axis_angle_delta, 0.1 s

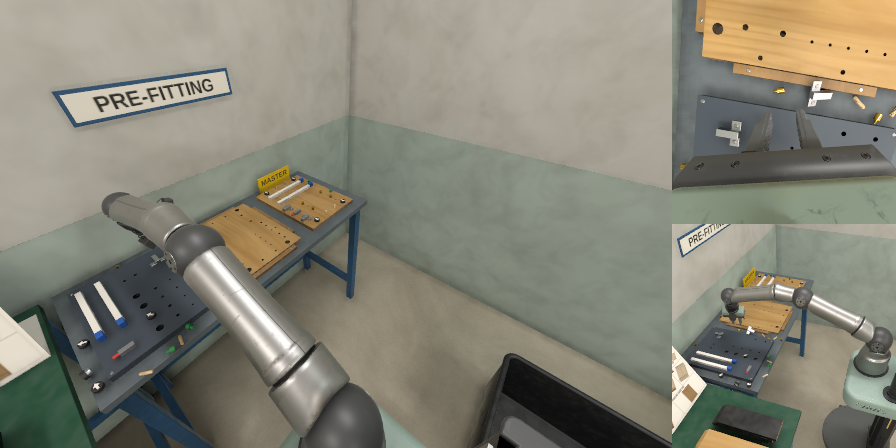R 773 -49 79, 8 -30 -95, -97 -26 0, 30. Base. Camera -14 84 674, 49 -60 -63, -78 -63 0

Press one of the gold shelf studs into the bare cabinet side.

position: 1.3 -2.2 -4.0; rotation: 0.86 0.03 0.51 2.9
